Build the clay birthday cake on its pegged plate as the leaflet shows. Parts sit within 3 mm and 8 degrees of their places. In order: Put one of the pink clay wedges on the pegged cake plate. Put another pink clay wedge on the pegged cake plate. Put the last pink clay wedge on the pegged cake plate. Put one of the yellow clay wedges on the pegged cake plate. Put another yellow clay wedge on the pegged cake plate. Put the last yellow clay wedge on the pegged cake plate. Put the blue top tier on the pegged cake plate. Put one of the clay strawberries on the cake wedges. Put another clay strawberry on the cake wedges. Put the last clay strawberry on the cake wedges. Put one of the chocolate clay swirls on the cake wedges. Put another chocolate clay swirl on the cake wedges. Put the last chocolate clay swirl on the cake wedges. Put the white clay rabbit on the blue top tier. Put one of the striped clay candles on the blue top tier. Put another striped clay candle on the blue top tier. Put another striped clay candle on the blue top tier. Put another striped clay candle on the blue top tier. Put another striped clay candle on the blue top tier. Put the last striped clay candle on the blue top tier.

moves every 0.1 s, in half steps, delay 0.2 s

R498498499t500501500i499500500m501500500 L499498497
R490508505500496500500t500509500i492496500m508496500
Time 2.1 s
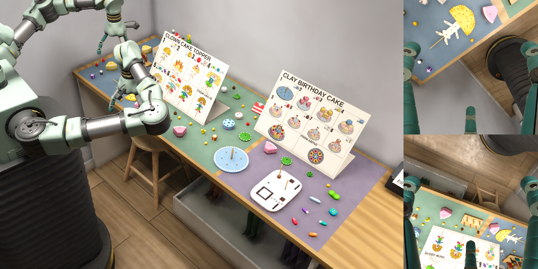C544 R443747544500600500436500576142t500418647i571541647m429541647e470705482 L415741635500600500565500424142t500582647i571459647m429459647e345693631

R478524516500490500500t500512500i490494500m510494500
R462546532500478500500t500511500i491494500m509494500
R445568547500464500500t500507499i491495499m509495499
R428590565500448500500t500506500i491495500m509495500
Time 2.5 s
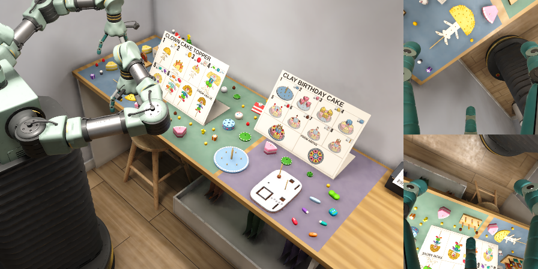C544 R441749546500600500433500574124t500430647i561535647m439535647e470706484 L415741635500600500565500424142t500582647i571459647m429459647e345693631

R414608577500432500500t500505500i491495500m509495500
R407616583502424501500t500506500i490494500m510494500
R408616581502422501500t500507500i490494500m510494500
R415606573502430501500t500508500i490494500m510494500
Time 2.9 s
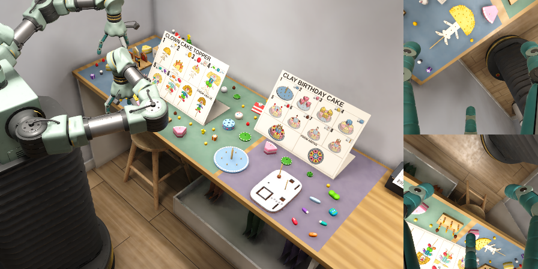C544 R430764556500600499414500551102t500438647i549529647m451529647e467714498 L415741635500600500565500424142t500582647i571459647m429459647e345693631

R424594564503442499500t500508500i490494500m510494500 L497496497
R438578553503456499500t500508500i490494500m510494500
R448562542503468499500t500508500i490494500m510494500
R465542530502478501500t500509500i495497500m505497500
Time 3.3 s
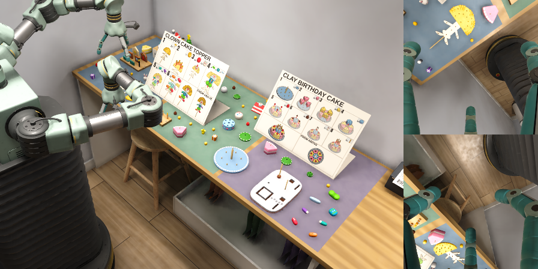C544 R418779567500600500402500520076t500448647i537521647m463521647e461723511 L415741635500600500565500424142t500582647i571459647m429459647e345693631

R478524516t500512500i496498500m504498500
Rt500512500
Rt500503499i493496498m507496498
Rt500508497i486492495m514492495
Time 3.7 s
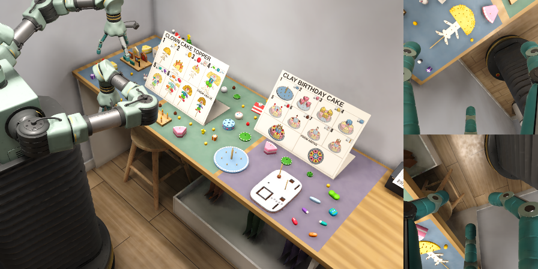C544 R414785571500600500401500511058t500461647i531518647m469518647e458726516 L415741635500600500565500424142t500582647i571459647m429459647e345693631

Rt500502500i501500500m499500500
hold
hold
Ri503502501m497502501
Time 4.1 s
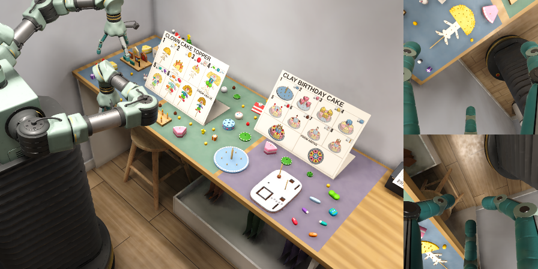C544 R414785571500600500401500510049t500465646i527515646m473515646e457726516 L415741635500600500565500424142t500582647i571459647m429459647e345693631

R499494496
hold
hold
hold
hold
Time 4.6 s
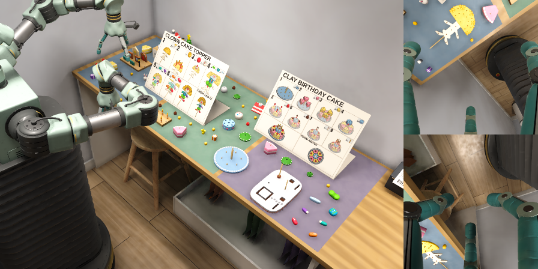C544 R414785571500600500401500510054t500465647i530517647m470517647e458726516 L415741635500600500565500424142t500582647i571459647m429459647e345693631

B501500501
B505497506
B514492516
B524487528
B533482538
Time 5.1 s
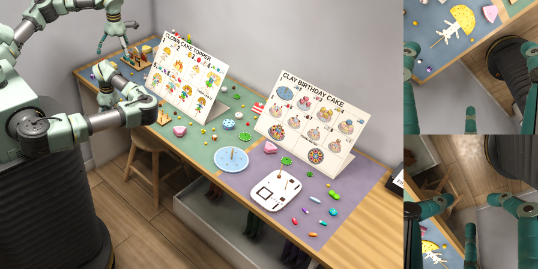C544 R414785572500600500400500509054t500465647i530517647m470517647e460726519 L414740636500600500565500424142t500582647i571459647m429459647e346693632

B541478546
B548475554
B552473559
B554472562
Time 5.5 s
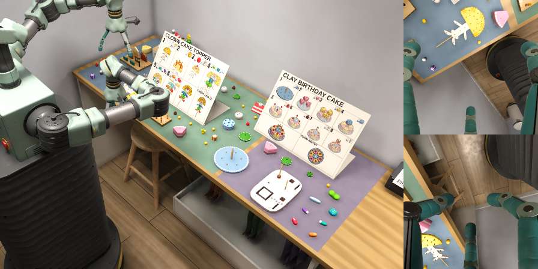C544 R422785583500600500400500499054t500465647i530517647m470517647e474726537 L415741647500600500573500432142t500582647i571459647m429459647e347694636

B555472562
B554473561
B550475557
B544477551
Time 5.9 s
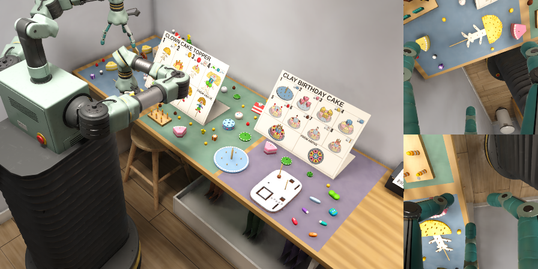C544 R430785602500600500402500482054t500465647i530517647m470517647e489726566 L413741664500600500584500445142t500582647i571459647m429459647e347693642

B537481542
B528485532
B519490521
B509495510
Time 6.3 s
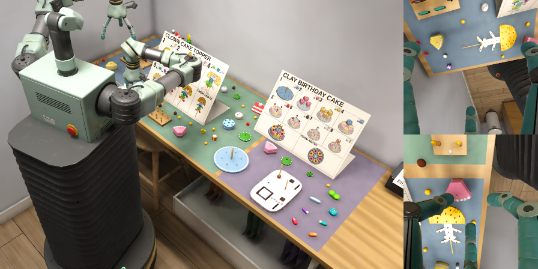C544 R434785619499600500405500469054t500465647i530517647m470517647e497726588 L409741677500600500590500457142t500582647i571459647m429459647e346693646

hold
hold
hold
hold
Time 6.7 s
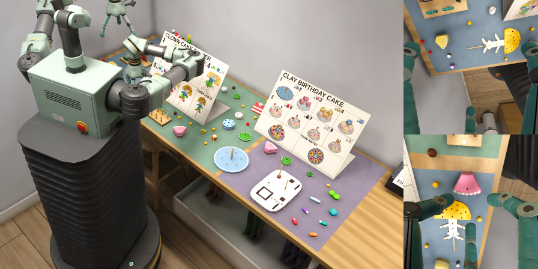C544 R435785622500600500406500466054t500465647i530517647m470517647e498726592 L408740680500600500591500459142t500582647i571459647m429459647e346693646

hold
hold
hold
hold
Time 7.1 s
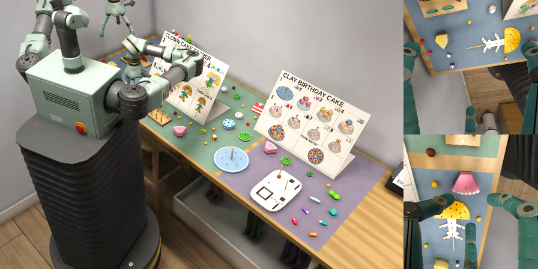C544 R435785622500600500406500466054t500465647i530517647m470517647e498726592 L408741680500600500591500459142t500582647i571459647m429459647e347693646

hold
hold
hold
R507512498
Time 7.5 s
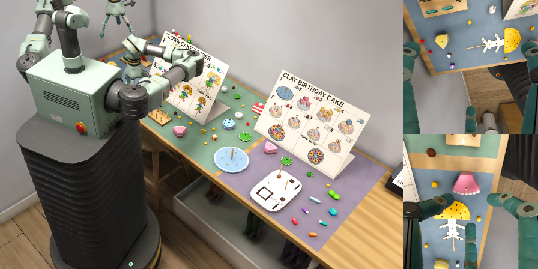C544 R435785622500600500406500466054t500465647i530517647m470517647e498726592 L408741680500600500591500459142t500582647i571459647m429459647e347693646

R511526497500502500500
R518544497
R521558499500504500500
R519568500
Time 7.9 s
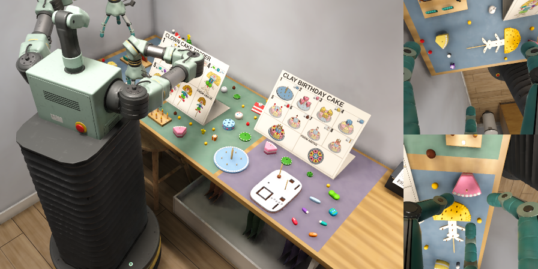C544 R436788622500600500406500467054t500465647i530517647m470517647e499728591 L408741680500600500591500459142t500582647i571459647m429459647e347693646

R515572499
R509566499
R505558497
R501548496
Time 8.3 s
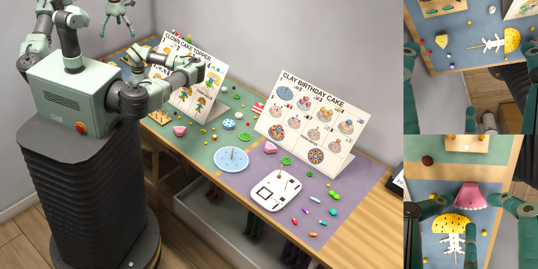C544 R438798622500600500405500468054t500465647i530517647m470517647e500735589 L408741680500600500591500459142t500582647i571459647m429459647e347693646

R501536498
R499524497
hold
hold
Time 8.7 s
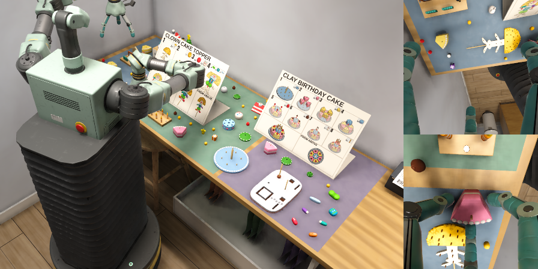C544 R438805622500600500405500468054t500465647i530517647m470517647e499739588 L408741680500600500591500459142t500582647i571459647m429459647e347693646

hold
R501498496
hold
Rt500504500i496498500m504498500
Rt500505500i495498500m505498500
Rt500505500i495497500m505497500
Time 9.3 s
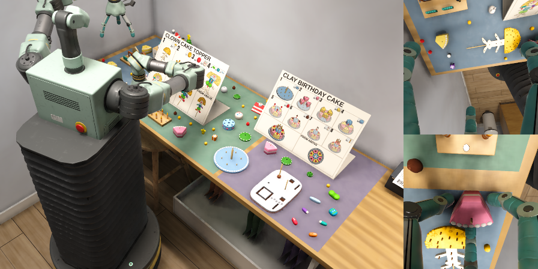C544 R438806622500600500405500468054t500465647i530517647m470517647e499740588 L408741680500600500591500459142t500582647i571459647m429459647e347693646

Rt500505500i495497500m505497500
Rt500505500i495497500m505497500
Rt500505500i495497500m505497500
Rt500501499i497498499m502499499
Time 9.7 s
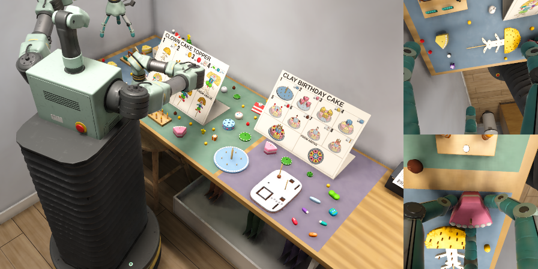C544 R438806622500600500405500468041t500471647i524514647m476514647e499740588 L408741680500600500591500459142t500582647i571459647m429459647e347693646

Rt500505498i493496497m507496497
Rt500509496i488493494m511493494
Rt500511496i487492494m513493494
hold
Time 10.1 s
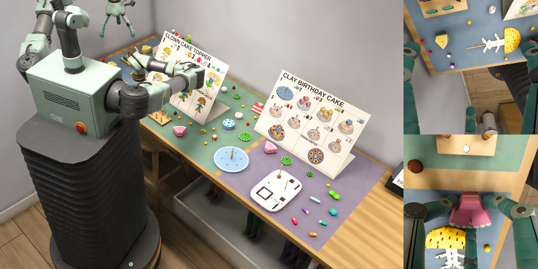C544 R438806622500600500405500468038t500472646i523513647m477513647e499740588 L408741680500600500591500459142t500582647i571459647m429459647e347693646

Rt500507498i492495497m508496497
hold
R501494498
R501478498
R503458497
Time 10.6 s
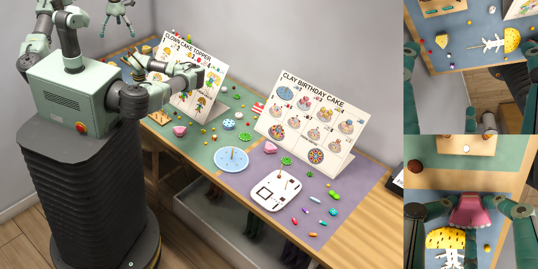C544 R438806622500600500405500468037t500472646i523513647m478513646e499740588 L408741680500600500591500459142t500582647i571459647m429459647e347693646

R511432493500494500500
R528412484500484500500
R564410464500466500500
R605418444500448500500
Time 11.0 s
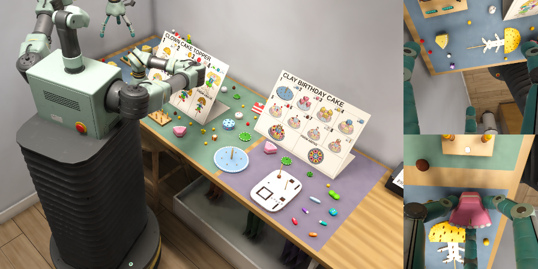C544 R439798622500600500406500466037t500472646i523513647m478513646e501735588 L408741680500600500591500459142t500582647i571459647m429459647e347693646

R640438426500430500500
R660454416500418500500
R670468411500410500500i490494496m509495497
R670476411500408500500t500509497i489493495m510494496
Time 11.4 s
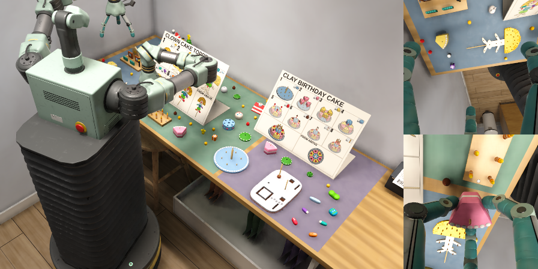C544 R457788613500600500421500439037t500472646i523513647m478513646e517724576 L408741680500600500591500459142t500582647i571459647m429459647e347693646

R664480413498412499500t500510496i488493494m512493495
R652482417498420499500
R633484428498432499500i489493495
R616486437500446500500
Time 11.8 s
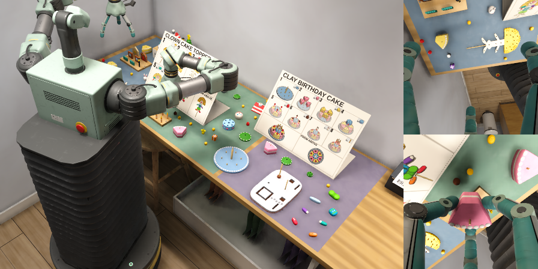C544 R482785601500600500455500411037t500473646i522513646m478513646e533716553 L408741680500600500591500459142t500582647i571459647m429459647e347693646

R595488449500460500500
R573492459500470500500
R546492475t500506498i493494497m508495497
R524496485
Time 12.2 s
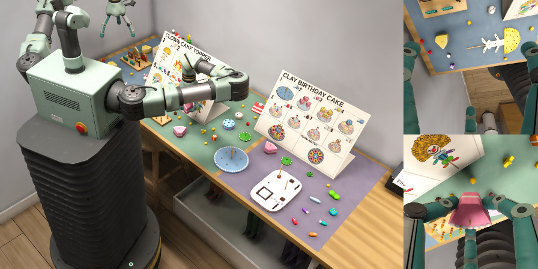C544 R498783592499600500479500402037t500473646i522513646m478513646e539713536 L408741680500600500591500459142t500582647i571459647m429459647e347693646

Rt500507498
Ri492495497
R500496500501500498500
R498496499
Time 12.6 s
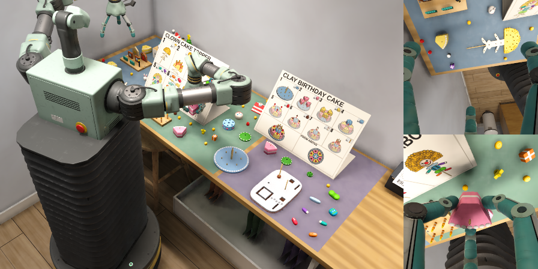C544 R501783591499600500483500401037t500472646i523513646m478513646e540713532 L408741680500600500591500459142t500582647i571459647m429459647e347693646

hold
B500500499
B500496491
B499490475
B498483456
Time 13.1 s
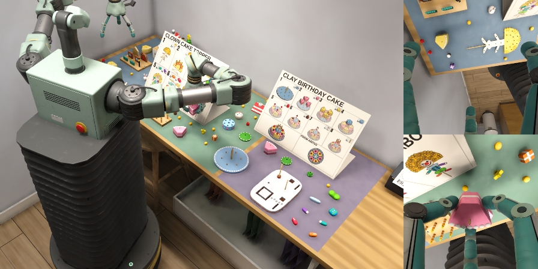C544 R501783590500600500483500402037t500472646i523513646m477513646e540713531 L408741680500600500591500459142t500582647i571459647m429459647e348693647

B497477441
B497472432
B497471429
B497473431
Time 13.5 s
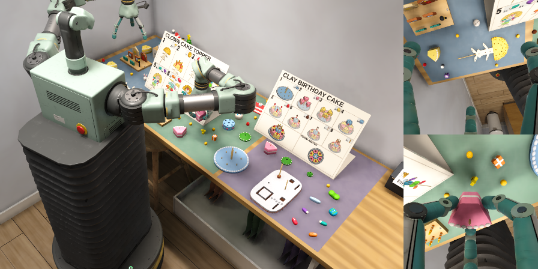C544 R514783573500600500470500405037t500472646i523513646m477513646e546713506 L433741673500600500585500448142t500582647i571459647m429459647e373693648

B497476439
B498481452
B499488471
hold
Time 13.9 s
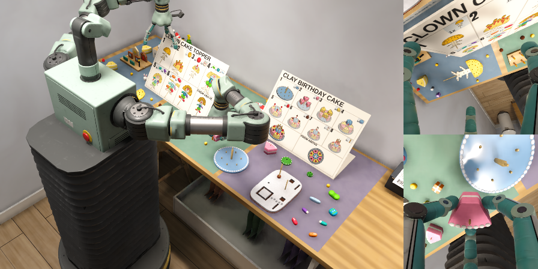C544 R530783545500600500453500411037t500472646i523513646m477513646e549713476 L469740658499600500575500433142t500582647i571459647m429459647e402693645

hold
hold
hold
hold
